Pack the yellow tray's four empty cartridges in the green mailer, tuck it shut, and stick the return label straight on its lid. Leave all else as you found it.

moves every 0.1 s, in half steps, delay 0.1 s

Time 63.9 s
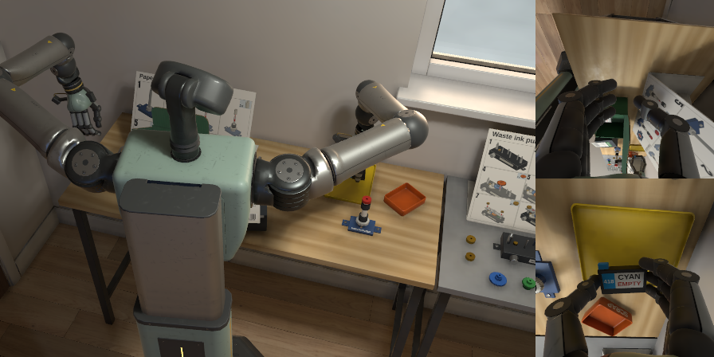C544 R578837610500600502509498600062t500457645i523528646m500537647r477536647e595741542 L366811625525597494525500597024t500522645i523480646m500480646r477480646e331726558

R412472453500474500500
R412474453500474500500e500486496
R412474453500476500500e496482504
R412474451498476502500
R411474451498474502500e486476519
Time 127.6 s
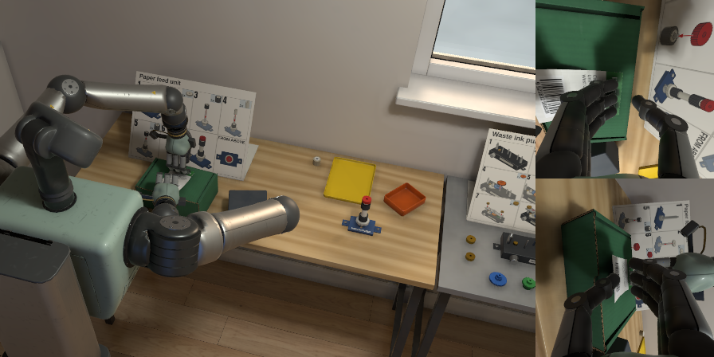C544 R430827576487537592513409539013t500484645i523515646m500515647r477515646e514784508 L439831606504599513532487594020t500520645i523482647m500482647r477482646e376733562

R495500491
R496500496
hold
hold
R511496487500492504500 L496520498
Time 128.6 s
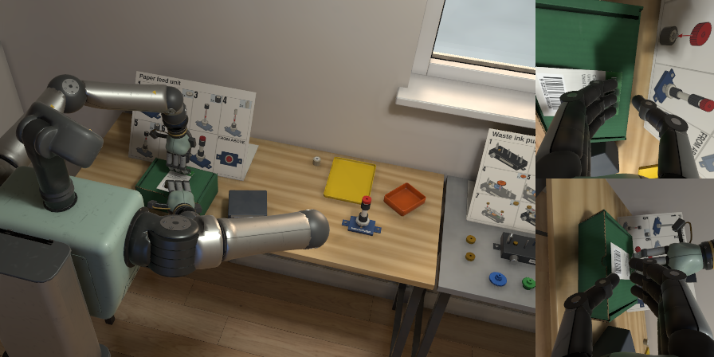C544 R441824564465535587515411542014t500483645i523515646m500515647r477515646e535772481 L439831606504599513532487594021t500520645i523480647m500481647r477480647e375732562

R579470458494472518500 L495482491r500496502
R584464466492474515500 L492472483i500502500m500500499r500499501
R581462476492478515500 L484478462i500503499m500503499r500504499e478472502
R576464484493480513500 L477494449i500504499r500505498
R562472488495484510500 L482512460m500503499
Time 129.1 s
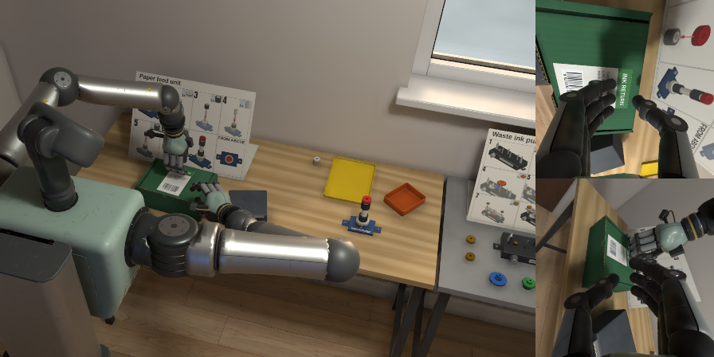C544 R461815556444533576518415550014t500483645i523515646m500515647r477515646e543757451 L437826600504599513532486594022t500520645i523480647m500480647r477478648e371728562

R541482494497490506500 L492522479
R520492498498496504500 L497526494r500501499
L498524498
L496514498
L496506498
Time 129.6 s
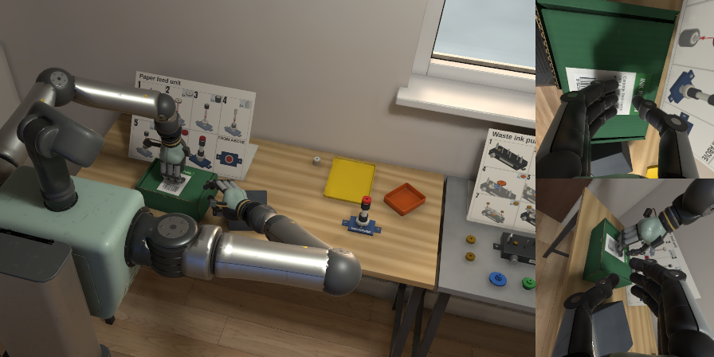C544 R468812554438532572519417553014t500483645i523515646m500515647r477515646e542754441 L436831596505599513532486594018t500520645i523483646m500483646r477483646e369729563

L496488496m500498501
L493472489i500498501r500498501
L485472466
L479484446
L484504458
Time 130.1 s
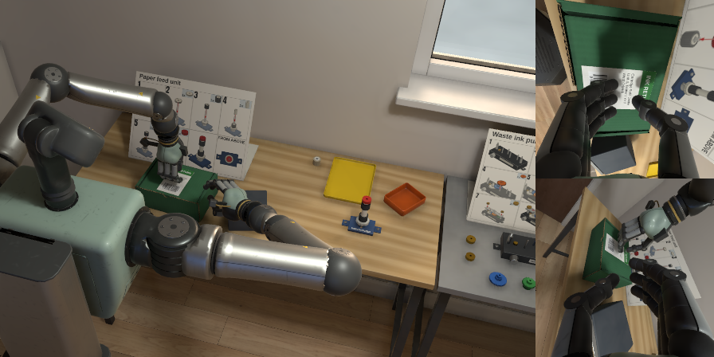C544 R468812554438532572519417553014t500483645i523515646m500515647r477515646e542754440 L433827590505599513532486594020t500520645i523482647m500482647r477482647e364725564

L492520483r500501500
L496528496
L498526498
L498514498
L496506498m500499500r500499500
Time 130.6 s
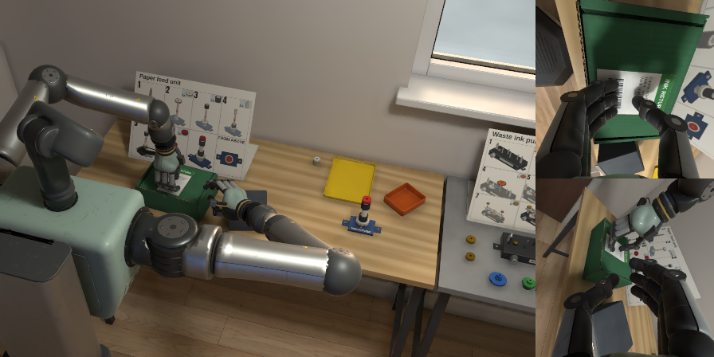C544 R468812554438532572519417553014t500483645i523515646m500515647r477515646e542754441 L433832588505599513532486594019t500520645i523483646m500483646r477483646e364728564

L496492500r500498501
L498478500m500498501
L498478500
hold
Lm500501500
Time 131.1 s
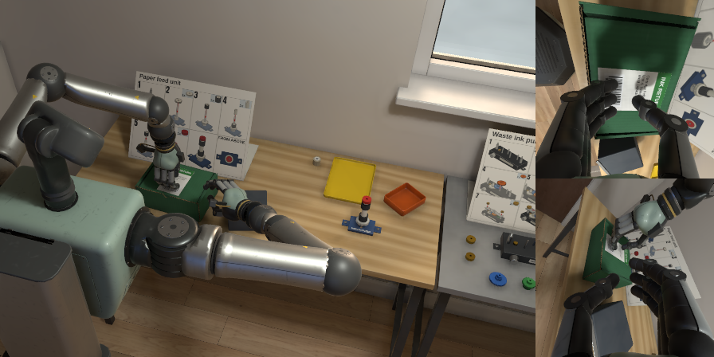C544 R468812554438532572519417553014t500483645i523515646m500515647r477515646e542754441 L433829588504599513532486594021t500520645i523482647m500481647r477482647e363726564

L498498498
hold
hold
R496498500
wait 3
R500496496t500496500i500504500m500504500r500503501 L498474500t500503500i500497500m500497500r500497500
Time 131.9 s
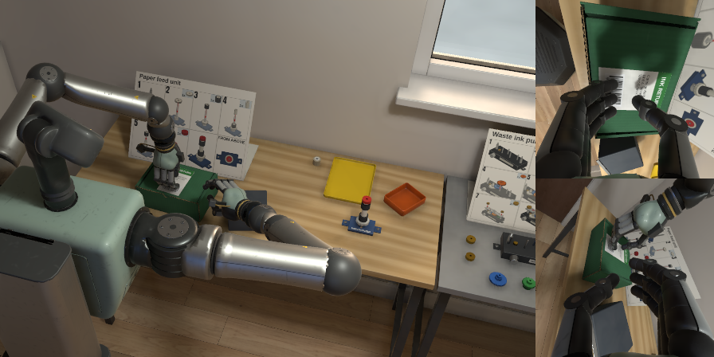C544 R468812554438532572519417553014t500483645i523515646m500515647r477515646e542754441 L433829588504599513532486594020t500520645i523482647m500482647r477482647e363726564

R505492494t500493500i500507500m500507500r500507501 L494450501t500507500i500493500m500493500r500494500e495468491
R507490491t500490500i500510500m500510500r500510500 L473438507t500510500i500490500m500490500r500490500
R507490489t500488500i500511500m500511500r500512500 L450440515t500512500i500489500m500488500r500489500
R509488489t500487500i500512500m500512500r500512500 L427448525t500513500i500488500m500488500r500488500
R511486489t500487500i500512500m500512500r500512500 L410458531t500513500i500488500m500488500r500488500
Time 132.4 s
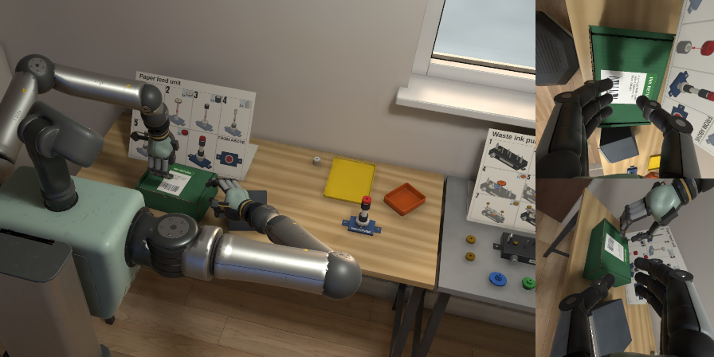C544 R471810552438532572519417553034t500473645i523525647m500525647r477525647e541754436 L426815590505599513532486594040t500529645i523472647m500472647r477472647e353716563

R511486491t500489500i500511500m500511500r500511500 L404464533t500511500i500489500m500490500r500489500
R509490491 L406464531e427478491
R509492491 L408464531e429476485
R505492492 L417468528
R505494494 L435476522
